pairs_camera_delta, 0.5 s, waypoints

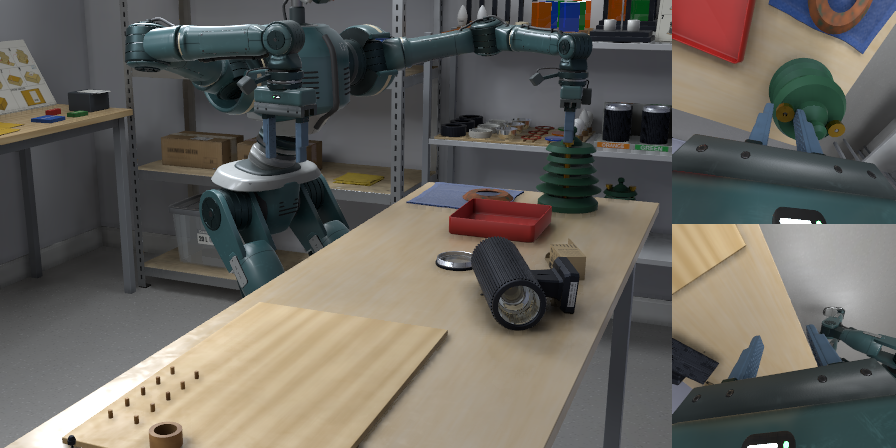R -92 -130 1684, 0 96 26, -81 -15 57, 61. L 549 -207 2158, -1 97 25, 28 -24 93, 30. Base. Camera 1311, -1 -96 -27

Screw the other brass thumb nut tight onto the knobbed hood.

R: position x=+0 y=+0 z=+0 rotation rx=+0.6 ry=+0.0 rz=-0.1 | L: position x=+0 y=+0 z=+0 rotation rx=-0.2 ry=-65.2 rz=-17.2 | base forward=+0 left=+0 turn_left=+0.0
